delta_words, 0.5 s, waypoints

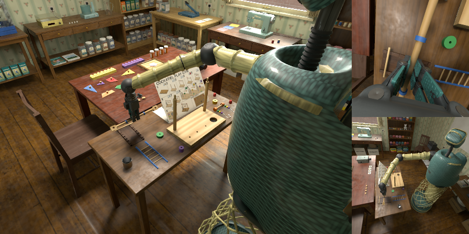R -254 853 1079, 4 100 3, 62 0 -78, 12. Base. Camera 977, 0 62 79, 100 0 0

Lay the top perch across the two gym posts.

R right 153 up 123 away 44 tipnear 7 ccw 4 tipright 7 close 12 B500500500
